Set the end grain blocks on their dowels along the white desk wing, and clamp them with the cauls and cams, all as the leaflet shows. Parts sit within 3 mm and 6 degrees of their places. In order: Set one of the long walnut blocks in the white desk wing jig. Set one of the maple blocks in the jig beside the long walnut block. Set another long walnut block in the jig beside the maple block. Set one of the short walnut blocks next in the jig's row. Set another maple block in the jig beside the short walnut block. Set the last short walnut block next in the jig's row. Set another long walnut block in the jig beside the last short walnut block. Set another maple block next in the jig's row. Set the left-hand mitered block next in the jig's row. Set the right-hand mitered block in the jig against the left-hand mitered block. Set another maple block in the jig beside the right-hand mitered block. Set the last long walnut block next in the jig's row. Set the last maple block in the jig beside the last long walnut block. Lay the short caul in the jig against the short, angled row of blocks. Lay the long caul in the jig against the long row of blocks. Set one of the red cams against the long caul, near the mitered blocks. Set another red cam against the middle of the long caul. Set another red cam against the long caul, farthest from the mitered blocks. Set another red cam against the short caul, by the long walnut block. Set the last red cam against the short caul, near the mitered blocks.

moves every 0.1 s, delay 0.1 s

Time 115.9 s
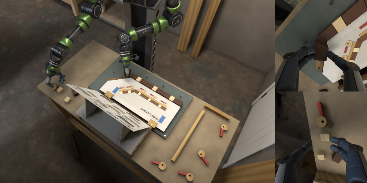C558 R367751424485597480557525578048t500467646i512532647m488532646e426684523 L481750447500600500515500401028t500522644i512478646m488478646e554684503

R502517499 L503510502
R502528499499500501500 L502513501
R501536499 L503514501
R501539500 L503513500
R501532500 L503510500
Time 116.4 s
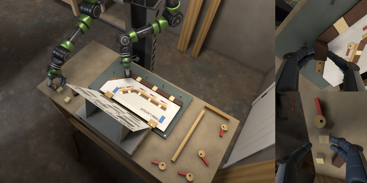C558 R367758423485597479557526578048t500467646i512532647m488532646e425683521 L481753447501600501515501401028t500522644i512478646m488478646e554684503

R501522501t500504500i500495500m500496501 L503508499
R501512501t500511500i500488500m500489501 L502506500
Rt500508498i500494498m500495499 L501505500
Rt500502500i500497500m500497500 L501505501
Rt500503499i500497499m500496499 L500506501
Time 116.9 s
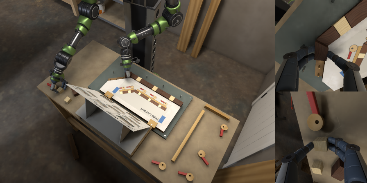C558 R367767423484596479557526578034t500474645i512525647m488525647e423682518 L482757447501600501515501401028t500522644i512478646m488478646e554684503

Rt500515496i500487497m500487497 L500506501
Rt500526489i500479493m500479493
Rt500530486i500476491m500476491
Rt500527488 L500501501
Ri500476491
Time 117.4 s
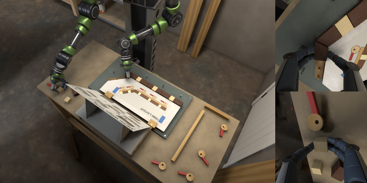C558 R367767423484596479557526578029t500478644i512524646m488524646e423682518 L482759447501600501515501401028t500522644i512478646m488478646e553684503

Ri500475491m500475491
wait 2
R501496501 Lt500487496i500512496m500512496
R501489501 L501501501t500501500i500501500m500501500
R501475501 L501500500t500502500i500499500m500499500
R503462501 L501497500t500503500i500498500m500497500
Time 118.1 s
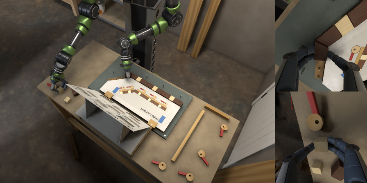C558 R367767423484596479557526578029t500478643i512524646m488524646e423682518 L482759447501600501515501401029t500523644i512477646m488477646e553684503

R515457504500498500500t500525490 L501489500t500503500i500497500m500497500
R530459507500495500500 L503481501t500507501i500493500m500493500
R552471512501490500500 L511481503
R570482516501486499500 L523485505t500505501
R584492519501483499500 L543492508
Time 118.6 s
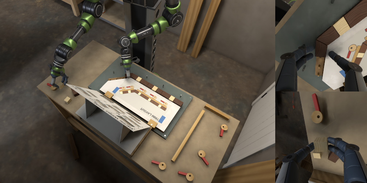C558 R374753425485596478553526580029t500478644i512524646m488524646e429685527 L483755447501600501515501401042t500530645i512471646m488471646e555684504

R592497521501482499500 L561496510t500502500i500499500
R595499522501482499500t500524491i500476491m500476491 L571498512m500499500
R596499523501482499500 L572499512t500501500
R596499522500481499500 L561499511
R595500522500481499500 L547499509
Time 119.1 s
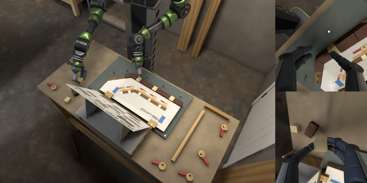C558 R408751432490597477534525591029t500478644i512523646m488524646e437686544 L504753450501600502515501401047t500533645i512469646m488468646e567678518

R595501522500481499500 L529499506
R595501522500481499500 L516500504
R594501522499481499500 L508500502
R591500520499481499500t500523491i500477491m500477491
R582501519499481498500
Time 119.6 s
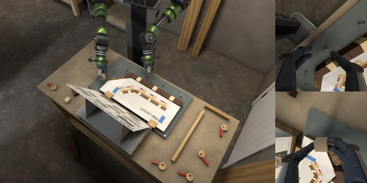C558 R444751440496597475511525596029t500478644i512523646m488524646e435686554 L516753452501600501515501401048t500533645i512469646m488468646e569673530

R570500516499482498500
R552500512499485498500
R535500508499489499500
R520500504500492499500
R512500503500495499500
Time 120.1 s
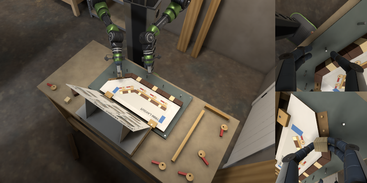C558 R470751445502596474490526596029t500477644i512523646m488524646e431686554 L517753452501600501515501401048t500533645i512469646m488468646e569673530

hold
R504500501500498500500
hold
R501500500500499500500
hold
